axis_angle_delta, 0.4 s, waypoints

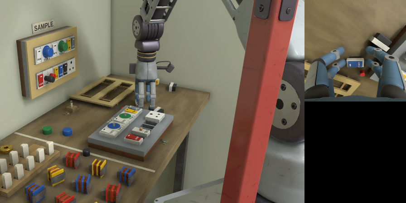R 892 -20 801, 0 0 -100, -94 34 -1, 52, tips 18 -34 146, 18 34 147, -18 34 146, -18 -33 146. Base. Camera -35 469 1265, 80 -45 -40, -47 -88 5

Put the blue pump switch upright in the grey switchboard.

position: 0.0 0.4 0.6; rotation: -0.93 0.37 0.00 16.6; gripper: 4.5; thumb: 0.0 0.5 0.0; index: 0.0 -0.5 0.0; middle: 0.0 -0.5 0.0; ring: 0.0 0.5 0.0
base: 0.0 0.0 0.0
